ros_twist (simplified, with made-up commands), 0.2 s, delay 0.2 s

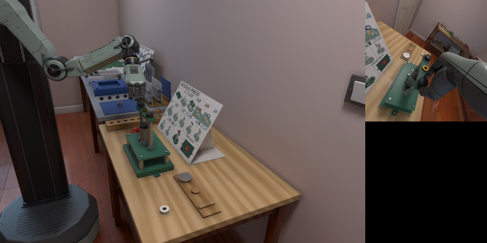R 379 516 1012, 1 0 -100, 99 -12 1, 15, tips 18 31 149, 20 77 150, 8 53 85, -14 50 75. Base. Camera 1431 277 1397, -84 36 -40, 38 93 3

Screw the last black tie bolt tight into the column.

twist: {linear: {x: 0.000, y: 0.000, z: 0.000}, angular: {x: 0.00, y: 0.00, z: 0.00}}
gripper: {position: 0.013}
thumb: {thumb_x: -0.069, thumb_y: 0.032, thumb_z: -0.001}
index: {index_x: 0.065, index_y: -0.029, index_z: -0.001}
middle: {middle_x: 0.000, middle_y: 0.000, middle_z: 0.000}
ring: {ring_x: 0.000, ring_y: 0.000, ring_z: 0.000}
cmd_vel: {linear: {x: 0.000, y: 0.000}, angular: {z: 0.00}}
